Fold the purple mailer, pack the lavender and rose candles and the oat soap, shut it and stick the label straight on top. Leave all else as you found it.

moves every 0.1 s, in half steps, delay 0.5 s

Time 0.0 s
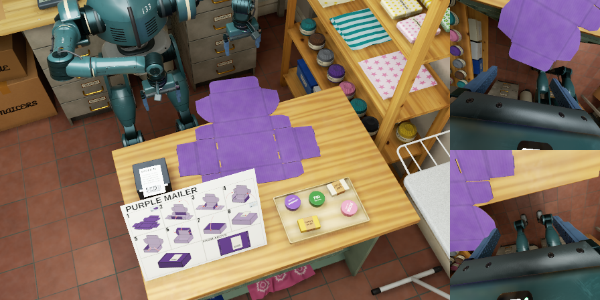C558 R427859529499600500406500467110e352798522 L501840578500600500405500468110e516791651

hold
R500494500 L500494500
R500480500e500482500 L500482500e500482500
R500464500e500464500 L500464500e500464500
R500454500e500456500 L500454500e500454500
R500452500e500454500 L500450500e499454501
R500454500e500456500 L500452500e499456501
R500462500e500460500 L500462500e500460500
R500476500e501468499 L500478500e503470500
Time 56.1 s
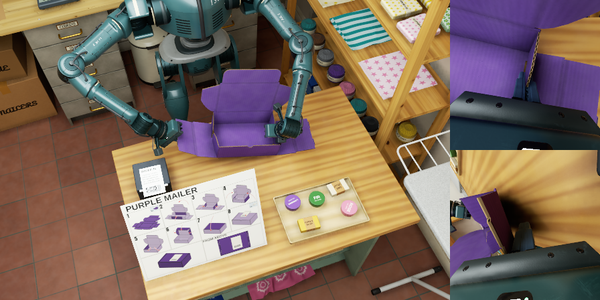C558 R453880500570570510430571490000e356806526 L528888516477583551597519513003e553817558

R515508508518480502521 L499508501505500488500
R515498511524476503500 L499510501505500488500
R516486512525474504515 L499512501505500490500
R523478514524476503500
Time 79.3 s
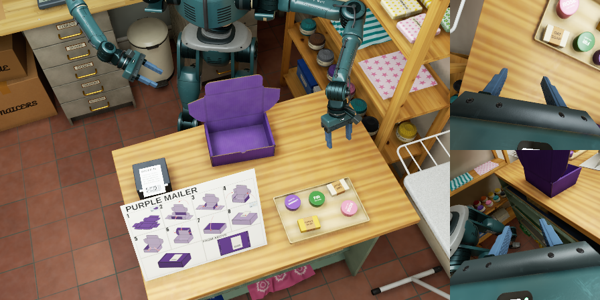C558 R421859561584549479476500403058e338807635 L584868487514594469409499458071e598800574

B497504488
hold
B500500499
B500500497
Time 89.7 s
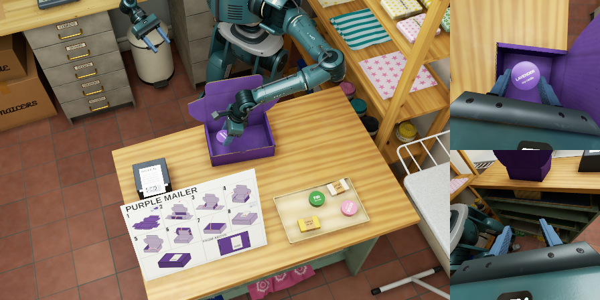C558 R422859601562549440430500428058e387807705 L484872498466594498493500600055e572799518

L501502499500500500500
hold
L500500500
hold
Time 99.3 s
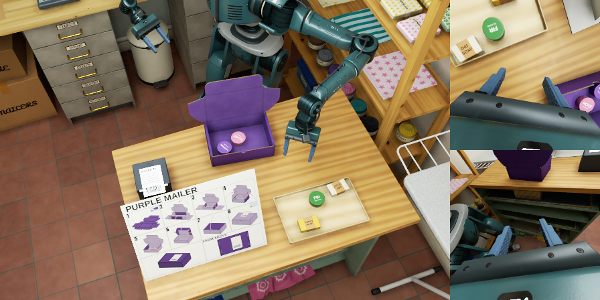C558 R422859601563549440430500428058e387807705 L551867472491594467403500525078e605810547

L519502488
hold
L497500500
L499504499
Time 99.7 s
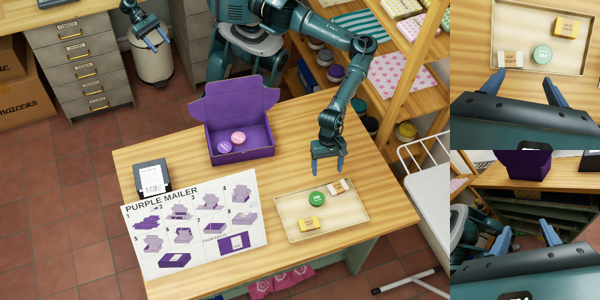C558 R422859601563549440430500428058e387807705 L575870458507594467403499477078e603808544

L500530500
L503558500
L503566497500498500500
L504560499
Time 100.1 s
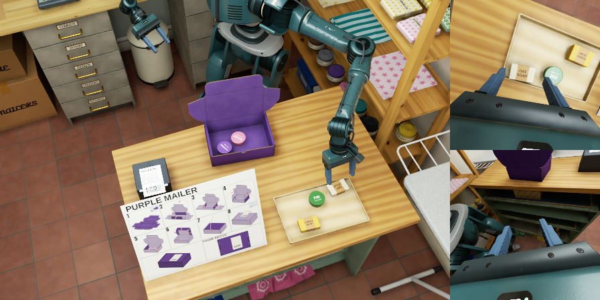C558 R422859601563549440430500428058e387807705 L583870454512594468407499462078e601808541

L503548500
L503538500
L501520499
L500506500
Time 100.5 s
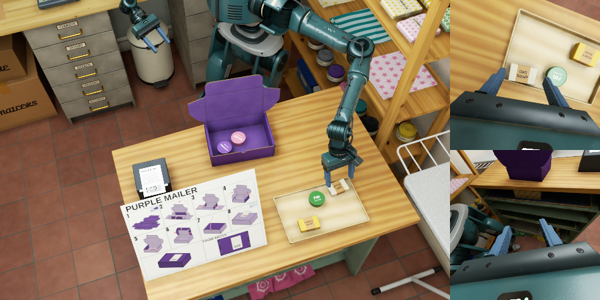C558 R422859601563549440430500428058e387807705 L583877454513594468407500462078e600807540

hold
L500500500500500500486
L500500500
hold
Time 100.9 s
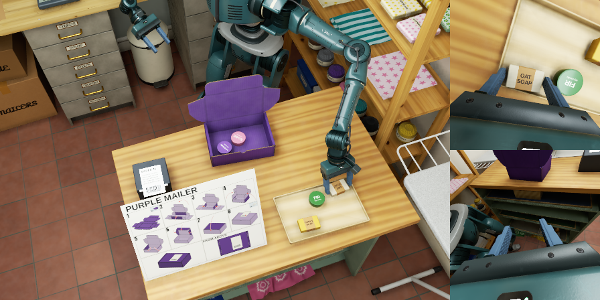C558 R422859601563549440430500428058e387807705 L584888453513594469408500461078e597807537

hold
hold
hold
L500452500
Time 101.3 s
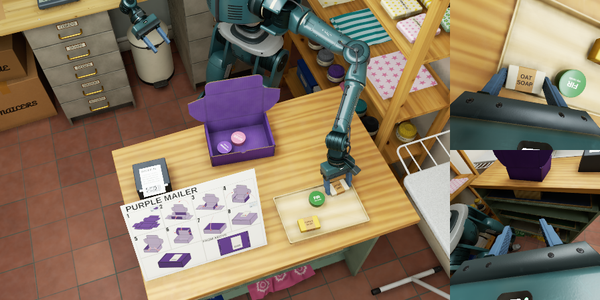C558 R422859601563549440430500428058e387807705 L584889453513594468408500461070e597807537

L497404500
L488386505500506500500
L477396513500516500500
L450432531501532499500e518510529
L425470549501550499500e520516531
L412492558500558500500
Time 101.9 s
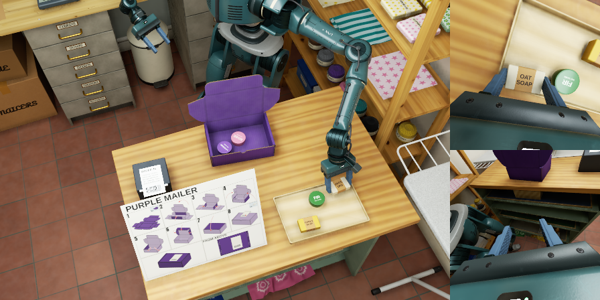C558 R422859601563549440430500428058e387807705 L584882453513594468408500461070e598807538

L411500559501560501500
L412500561501560501500
L410502562501560501500
L410500562501560501500
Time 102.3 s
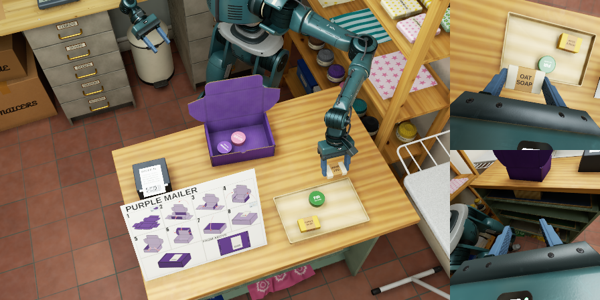C558 R422859601563549440430500428058e387807705 L576863458507594467402500479070e603808544

L413500562501560501500e500502500
L413500562501560501500e496502493
L413500562501560501500e491502487
L415500564500560500500
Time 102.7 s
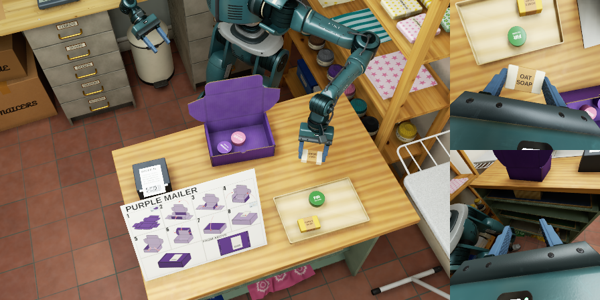C558 R422859601563549440430500428058e387807705 L557863471492594467403501525070e606810550

L415500564500558500500
L416502565501558501500
L419508560501558501500
L438544548500544500500
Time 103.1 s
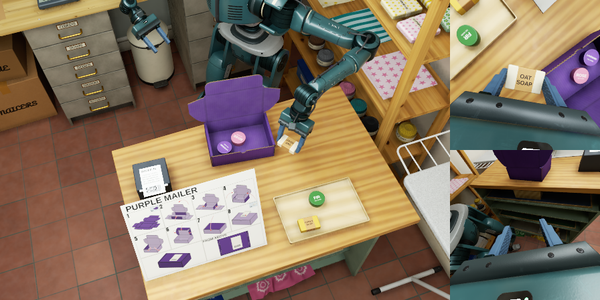C558 R422859601563549440430500428058e387808705 L538863485478594474424500565070e606810550

L459578535500530500500
L481590517501516501500
L497588506
L503572500
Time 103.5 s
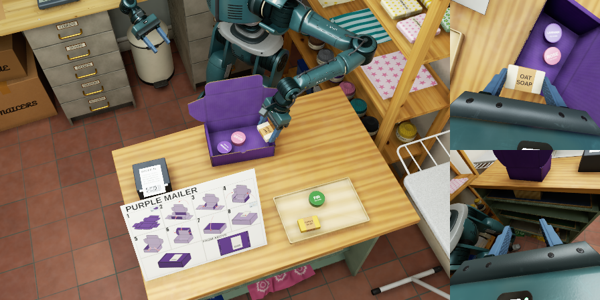C558 R422859601563549440430500428058e387807705 L519863499469594487461500592070e603808544

L503550500500498500512
L501526499
L501508499
hold
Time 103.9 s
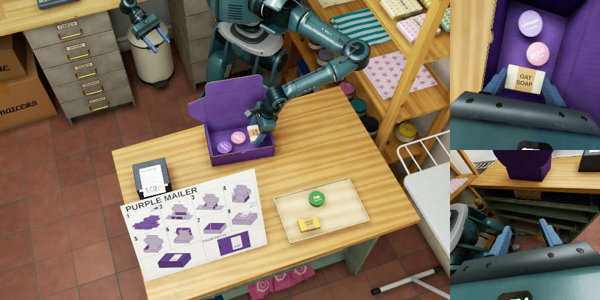C558 R422859601563549440430500428058e387807705 L511880505467594494480499598070e596806536

hold
hold
R537500469500494500500 L499448499
R573500437500490500500 L497396497499502501500
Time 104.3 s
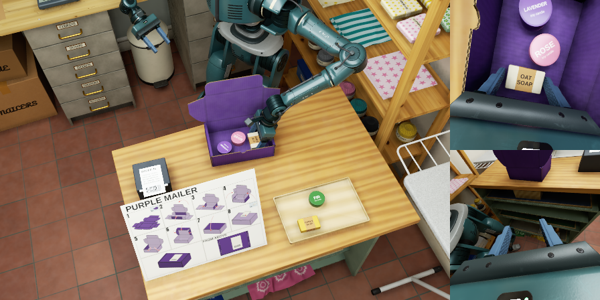C558 R422859601563549440430500428058e387807705 L511889505466594494480499598082e594806533

R586500425500488500500e446512395 L496382490499510501500
R586498428500488500500 L494396481501522501460
R586498428501488501500 L489430470501538504460
R587498427500488500500 L485466460501552504460
R585498427499488501500e486488356 L485488454500558506460
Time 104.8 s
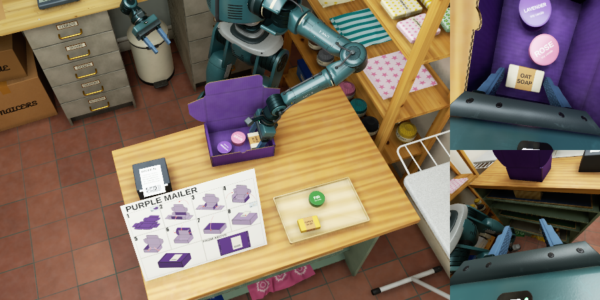C558 R425859598564549441432500427058e385808702 L511884505466594494479499598082e595806534

R579500432500488500500e496480364 L487496453501560507460e454486461
R549498459500492500500e504488415 L488496454501560507461e448480458
L488494457500556506500
R500500500 L493498477498534504500
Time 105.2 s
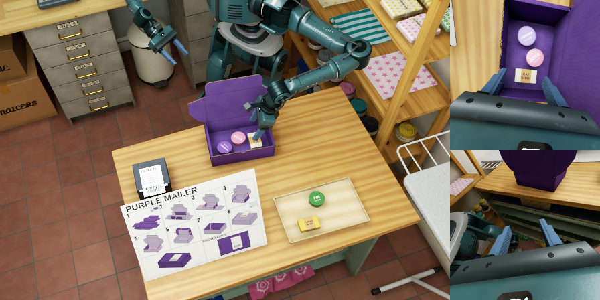C558 R444859583569550447439500421058e375810677 L510863501464593499496499600070e596805536

L496500493499512501500
L501500499
hold
hold
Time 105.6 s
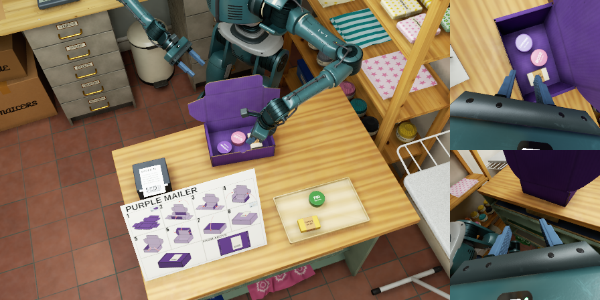C558 R460859570573550453446500416058e374807650 L507861491463591518541499591034e587802527

B502498504
B505494510
B508489518
B511484525
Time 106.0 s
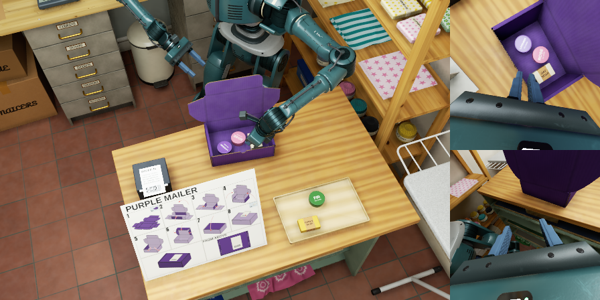C558 R460859570573550453446500416058e374807650 L506860488465591523555500584013e582801524

B515480531
B518477537
B521474543
B523472548
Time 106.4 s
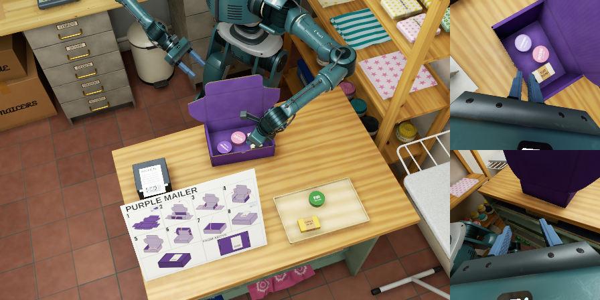C558 R460859569573550454447500415058e372807648 L506860488464591523553500585013e582801525

B525470552
B527467555
B528465557
B529465559
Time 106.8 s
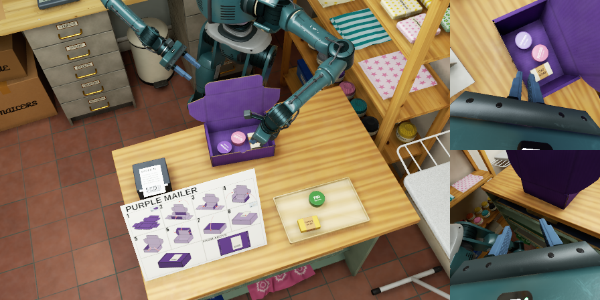C558 R455859566577550461455500411058e361807636 L509860489462591519545500589013e582801533

B529465560
B529465559
B528466557
B527467556
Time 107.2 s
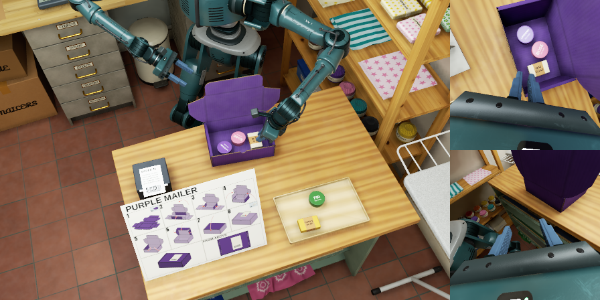C558 R449859558583550474470500405058e345807613 L515860492460591513530500595013e579801546

B526468553
R500500500 B524471549
B521474544
B518476539
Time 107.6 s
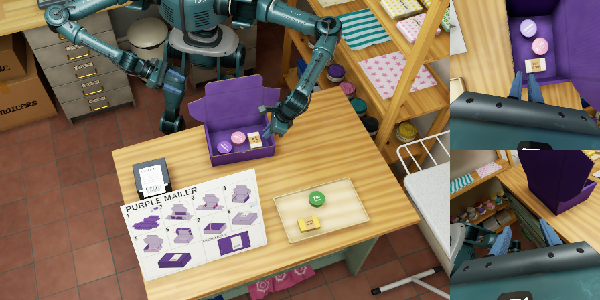C558 R444859549586550489488500401058e331807584 L520860495458591505512500599013e574801561

B516480534
R500500500 B513484527
B509488520
B506492513
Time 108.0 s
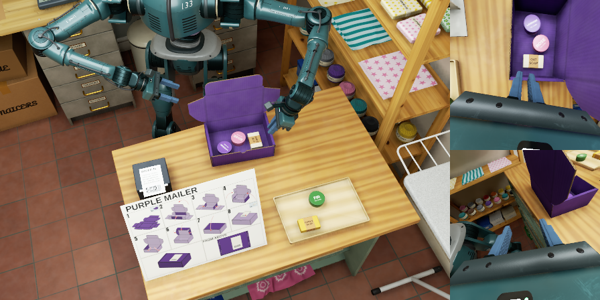C558 R440859540587550504504500400058e324807556 L525860499458591498496500600013e567801573

B503496506
hold
hold
hold
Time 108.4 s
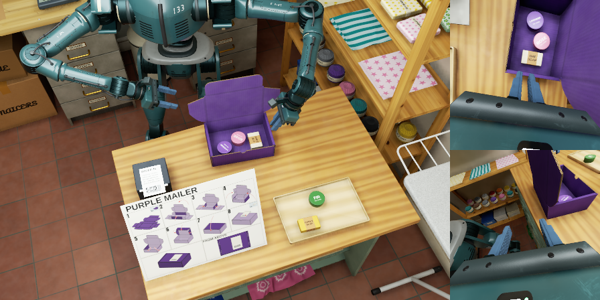C558 R439859534586550513515500401058e321807538 L527860503458591494485500599013e561801580

hold
R504500496 L492522524500498500500
R512498492500498500500 L486544545500496500500
R515498492 L491552541500496500500
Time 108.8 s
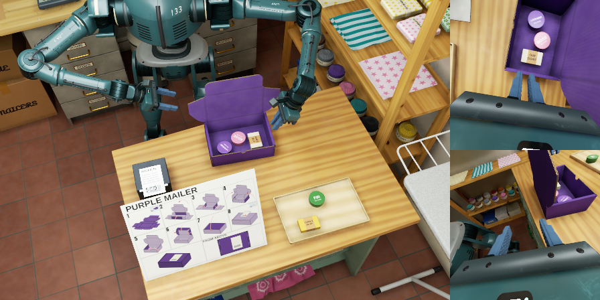C558 R439859532585550515517500402058e321808533 L528860503458591493483500599013e560801581

R513500491500498500500 L495550524
R512500489500498500500 L498544510
R518500490500498500500 L499532501
R544498498 L500522500
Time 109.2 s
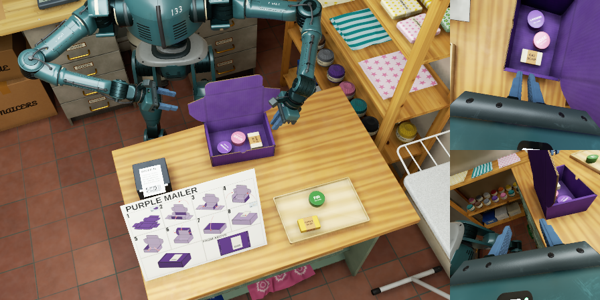C558 R439859532585550515517500401058e321808533 L527862505458591493482500598013e560802583

R567500499
R552502474
R525502450e519526491
R523500442e522526491
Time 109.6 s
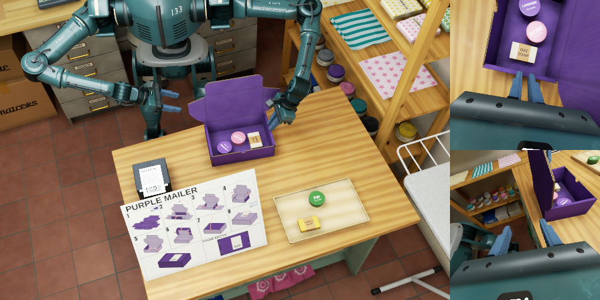C558 R442859530585550517519500402058e324809531 L525872511458590492481500598013e561804588

R535500447e535518485
R547500460e545510481
R554500473e549502480
R555500480
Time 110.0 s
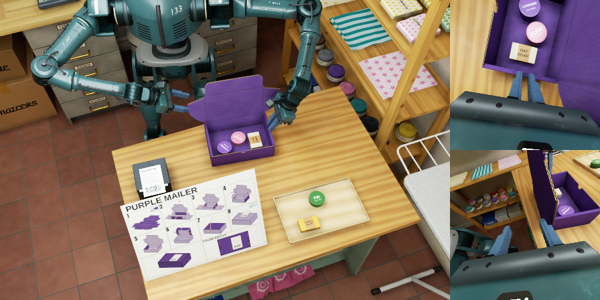C558 R453859528585550517520500402058e334808524 L525873511457590491480500598013e561804587

R552500483
R546500494
R541500509500500500492
R536500516
